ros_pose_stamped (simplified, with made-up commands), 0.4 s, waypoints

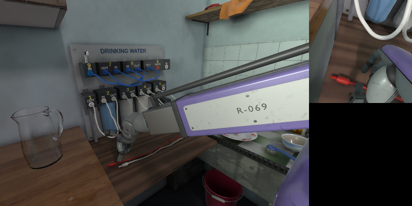R 671 188 33, 1 32 -95, 93 -35 -11, 9, tips 18 28 104, 18 68 105, 7 36 87, -9 32 79, -19 33 70. Base. Camera 128 370 462, 77 -56 -31, -60 -80 -3
pose: {position: {x: 0.6709, y: 0.1883, z: 0.0335}, orientation: {x: -0.818, y: -0.553, z: -0.092, w: 0.131}}
gripper: {position: 0.0086}
thumb: {thumb_x: 0.0175, thumb_y: 0.0284, thumb_z: 0.1036}
index: {index_x: 0.0175, index_y: 0.0677, index_z: 0.1052}
middle: {middle_x: 0.0066, middle_y: 0.0362, middle_z: 0.0866}
ring: {ring_x: -0.0091, ring_y: 0.0315, ring_z: 0.0785}
little: {little_x: -0.0185, little_y: 0.0325, little_z: 0.0700}
base: {forward: 0.0000, left: 0.0000, turn_left: 0.000}

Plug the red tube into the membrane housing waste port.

pose: {position: {x: 0.6717, y: 0.1898, z: 0.0193}, orientation: {x: -0.815, y: -0.552, z: -0.103, w: 0.142}}
gripper: {position: 0.0035}
thumb: {thumb_x: 0.0175, thumb_y: 0.0304, thumb_z: 0.1038}
index: {index_x: 0.0175, index_y: 0.0664, index_z: 0.1052}
middle: {middle_x: 0.0066, middle_y: 0.0364, middle_z: 0.0869}
ring: {ring_x: -0.0091, ring_y: 0.0312, ring_z: 0.0776}
little: {little_x: -0.0183, little_y: 0.0327, little_z: 0.0704}
base: {forward: 0.0001, left: 0.0000, turn_left: 0.000}
